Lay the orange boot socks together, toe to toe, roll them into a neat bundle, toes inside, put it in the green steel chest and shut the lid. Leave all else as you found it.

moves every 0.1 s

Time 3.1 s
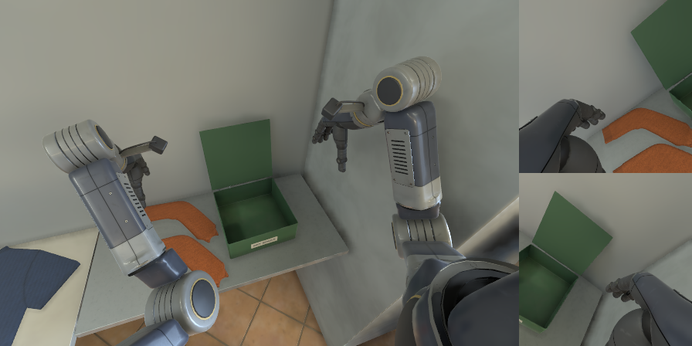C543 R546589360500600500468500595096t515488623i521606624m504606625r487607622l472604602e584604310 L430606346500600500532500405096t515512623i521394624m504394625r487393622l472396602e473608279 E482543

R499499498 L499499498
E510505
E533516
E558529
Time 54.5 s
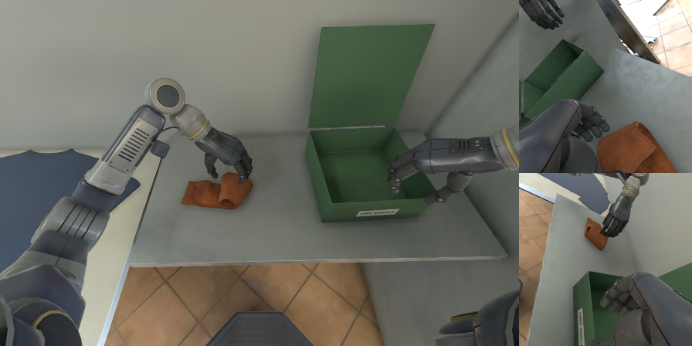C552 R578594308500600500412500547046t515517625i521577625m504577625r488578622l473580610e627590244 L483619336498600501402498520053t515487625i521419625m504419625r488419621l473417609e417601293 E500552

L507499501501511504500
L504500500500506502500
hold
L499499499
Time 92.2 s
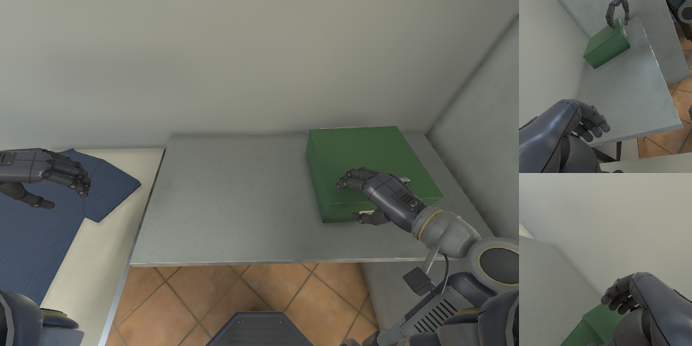C552 R553607311471585544455447572054t515512625i521582626m504581626r487582622l473586610e553637238 L405602308513599505409514461053t515487625i521420625m504419626r488419622l472417609e385593235 E500552

R501470491494500500500e593492501
R501470491493500500500l500501500
R501470490493500501500
R501469489493500501500l500501500
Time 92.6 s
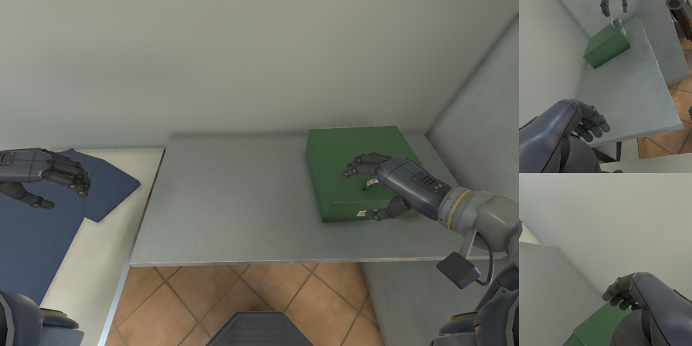C552 R552592307471589534455456578070t515504625i521589626m504590626r487590621l473591608e593628242 L405601308513599505409514461053t515487625i521420625m504419626r488419622l472417609e384593235 E500552

R502468488492500500500
R501470490492500500500
R500483494
R500495497
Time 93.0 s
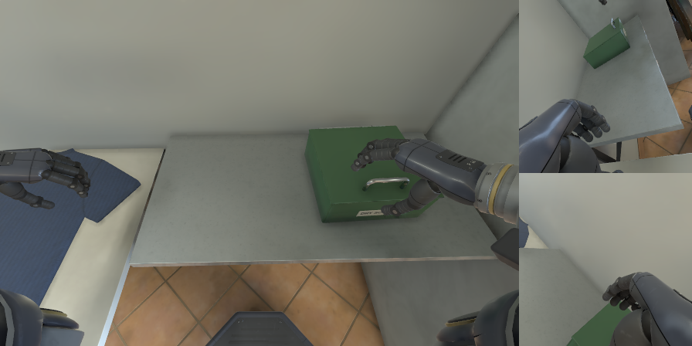C552 R553581303472593525455464581070t515504625i521589626m504590626r487590621l473592608e614610251 L405601308513599505409514461053t515487625i521420625m504419626r488419622l472417609e384593235 E500552

hold
hold
hold
hold
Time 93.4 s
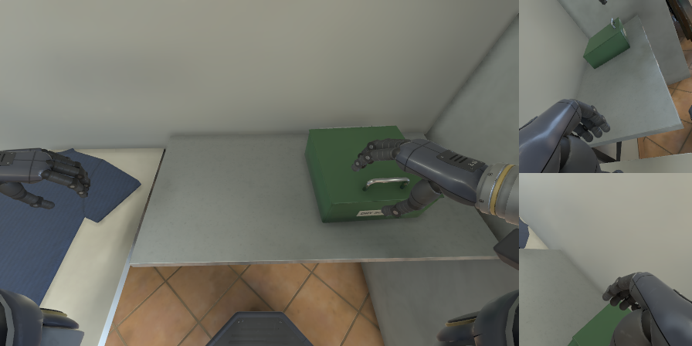C552 R553581303471592525455464581070t515504625i521589626m504590626r487590621l473592608e614610251 L405601308513599505409514461053t515487625i521420625m504419626r488419622l472417609e384593235 E500552

hold
hold
hold
hold
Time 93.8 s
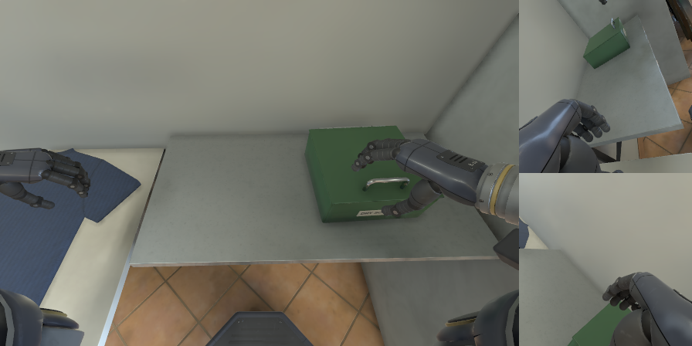C552 R553581303471592525455464581070t515504625i521589626m504590626r487590621l473592608e614610251 L405601308513599505409514461053t515487625i521420625m504419626r488419622l472417609e384593235 E500552

done
